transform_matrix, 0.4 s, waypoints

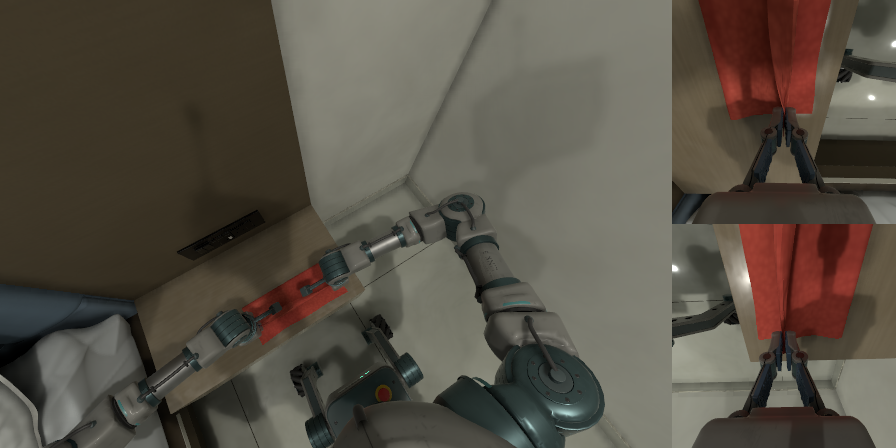R 448 -95 423, -1 0 -100, 100 2 -1, 3. L 447 180 423, 0 0 -100, -100 -1 0, 2. Base. Camera 335 -28 1285, 31 -18 -93, -51 -86 0
right matrix: -0.017 1.000 -0.006 0.448 1.000 0.017 0.003 -0.095 0.003 -0.006 -1.000 0.423; gripper: 0.003
left matrix: 0.010 -1.000 -0.001 0.447 -1.000 -0.010 0.001 0.180 -0.001 0.001 -1.000 0.423; gripper: 0.002
base: 0.000 0.000 0.000

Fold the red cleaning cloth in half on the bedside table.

right matrix: -0.017 1.000 -0.004 0.440 1.000 0.017 0.001 -0.094 0.001 -0.004 -1.000 0.401; gripper: 0.000
left matrix: 0.006 -1.000 -0.002 0.442 -1.000 -0.006 0.003 0.180 -0.003 0.002 -1.000 0.399; gripper: 0.000
